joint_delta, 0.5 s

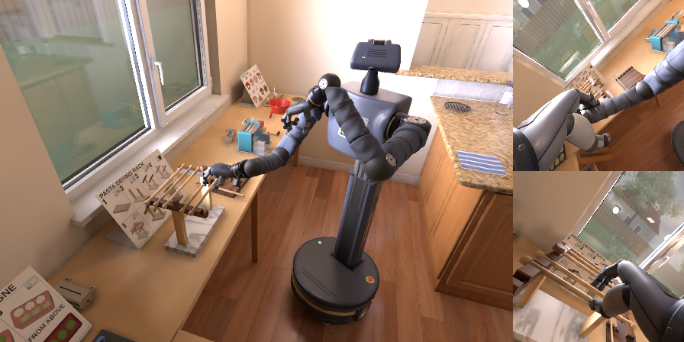R joints 40 5 -24 80 -45 -94 66, 672 -281 283, 26 -42 -87, 45 -75 49, 22, tips 15 28 125, 24 65 126, 6 65 126, -10 41 60, -22 40 55. L joints 90 12 -52 108 85 -93 25, 393 -70 533, 0 0 -100, -36 93 0, 45, tips 15 -17 124, 24 -77 125, 6 -77 125, -10 -40 66, -21 -39 59. Torso joints 809. Base. Camera 1200 636 1059, -54 -63 -56, -76 65 0

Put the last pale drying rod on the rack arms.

R445642594796732499244499t500500500i499500500m500500500r500501505l501498504 L498502500502499501500501t500501500i500499501m500500500r500500500l500500500 T501 B500500500
